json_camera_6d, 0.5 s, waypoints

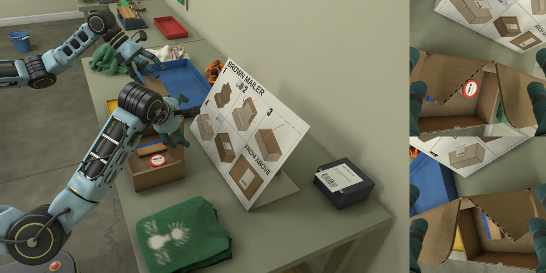R -68 -38 816, 26 13 96, 3 99 -14, 104, tips 19 -60 131, 19 60 131, -19 60 131, -19 -60 131. L -172 -195 999, 65 71 28, 52 -14 -84, 104, tips 18 60 131, 19 -60 131, -19 -60 131, -19 60 131. Base. Camera 1579, 2 -77 -64
{"right": {"position": [-0.068, -0.038, 0.816], "rotation": [0.964, -0.071, -0.257, 0.035, 0.989, -0.143], "gripper": 0.104, "thumb": [0.019, -0.060, 0.131], "index": [0.019, 0.060, 0.131], "middle": [-0.019, 0.060, 0.131], "ring": [-0.019, -0.060, 0.131]}, "left": {"position": [-0.172, -0.195, 0.999], "rotation": [0.556, -0.691, 0.462, 0.523, -0.142, -0.841], "gripper": 0.104, "thumb": [0.018, 0.060, 0.131], "index": [0.019, -0.060, 0.131], "middle": [-0.019, -0.060, 0.131], "ring": [-0.019, 0.060, 0.131]}, "base": [0.000, 0.000, 0.000]}

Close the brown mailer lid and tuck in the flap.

{"right": {"position": [-0.082, -0.047, 0.860], "rotation": [0.961, -0.079, -0.266, 0.041, 0.989, -0.143], "gripper": 0.105, "thumb": [0.019, -0.060, 0.131], "index": [0.019, 0.060, 0.131], "middle": [-0.019, 0.060, 0.131], "ring": [-0.019, -0.061, 0.131]}, "left": {"position": [-0.152, -0.153, 0.983], "rotation": [0.552, -0.697, 0.458, 0.516, -0.145, -0.844], "gripper": 0.105, "thumb": [0.019, 0.060, 0.131], "index": [0.019, -0.061, 0.131], "middle": [-0.019, -0.060, 0.131], "ring": [-0.019, 0.060, 0.131]}, "base": [0.000, 0.000, 0.000]}
